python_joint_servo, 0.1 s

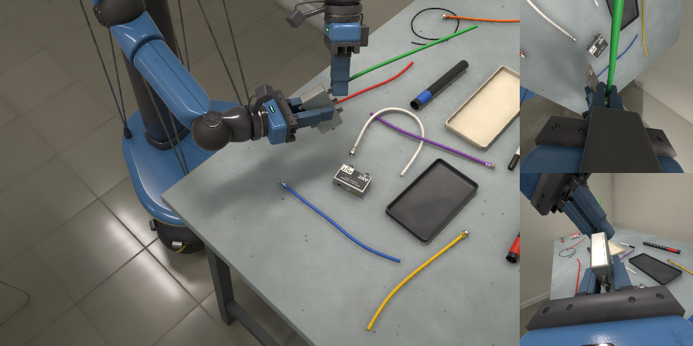R joints 15 3 78 88 -70 79, 556 -124 173, 56 83 -8, 83 -55 4, 24. L joints -29 22 91 11 -85 71, 572 -100 220, 32 -40 -86, 56 -65 51, 10. Torso joints 775. Base. Camera 876 -720 932, -35 44 -83, 79 61 -1
right.servo_j([0.256, 0.054, 1.356, 1.543, -1.227, 1.384])
right.gripper.move(0.024)
left.servo_j([-0.497, 0.389, 1.596, 0.194, -1.483, 1.240])
left.gripper.move(0.010)
torso.move(0.775)
base.move(0.000, 0.000, 0.000)

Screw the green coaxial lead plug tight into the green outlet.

right.servo_j([0.257, 0.055, 1.350, 1.560, -1.223, 1.379])
right.gripper.move(0.001)
left.servo_j([-0.428, 0.217, 1.674, 0.434, -1.101, 0.863])
left.gripper.move(0.000)
